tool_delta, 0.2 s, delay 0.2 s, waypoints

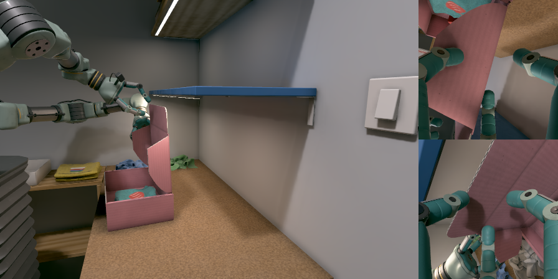R -235 49 922, 78 53 32, -50 85 -20, 49, tips 0 -33 147, 28 16 147, -28 16 146. L -247 194 1061, 36 63 -69, 39 57 72, 64, tips 0 40 146, 35 -20 147, -35 -20 147. Base. Camera 385, 0 17 99, 100 -1 0

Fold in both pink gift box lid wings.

R500495510500502500499t500500500i499500500m501500500 L500501500501499500501t500499500i501500500m501500499 B501500500
